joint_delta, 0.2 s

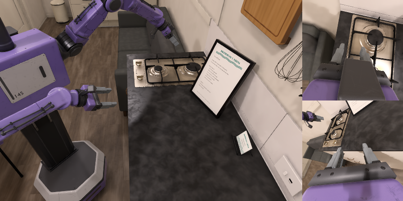R joints 95 21 84 115 49 32 56, 403 188 154, 21 86 -47, 84 -41 -36, 60. L joints 149 34 -72 85 84 -42 -68, 312 820 135, 46 45 -76, 70 -71 0, 51. Torso joints 750. Camera 922 -185 743, -44 56 -70, 77 63 2

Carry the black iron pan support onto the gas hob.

done
